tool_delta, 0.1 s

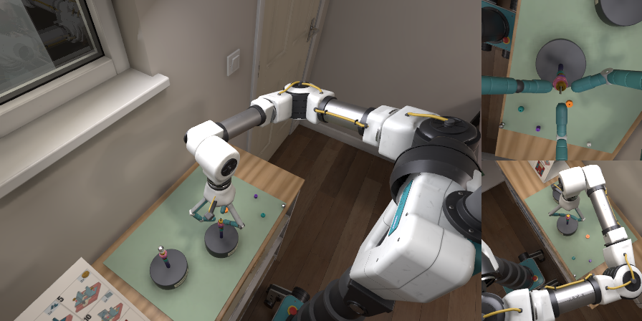R -32 749 413, 0 100 0, -71 0 71, 28, tips 0 -20 167, 17 10 167, -18 10 167. Camera 1763, 3 75 66, 100 -4 0

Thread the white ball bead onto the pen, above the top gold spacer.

R490511469499502502499t500500500i500500500m500500500
